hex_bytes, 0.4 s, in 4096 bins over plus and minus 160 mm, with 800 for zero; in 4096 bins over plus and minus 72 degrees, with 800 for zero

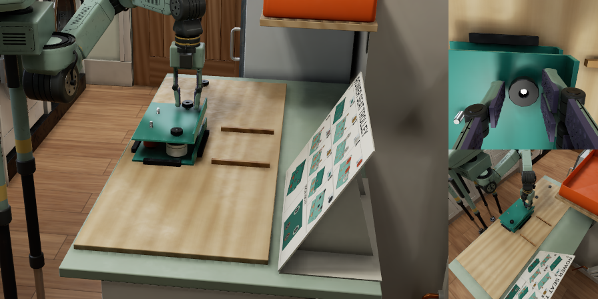R -79 697 1808, 0 100 0, 100 0 -6, 36. Base. Camera 796, 1 42 91, 100 -2 0

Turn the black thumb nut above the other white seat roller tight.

8008008007FD800921D05800800800
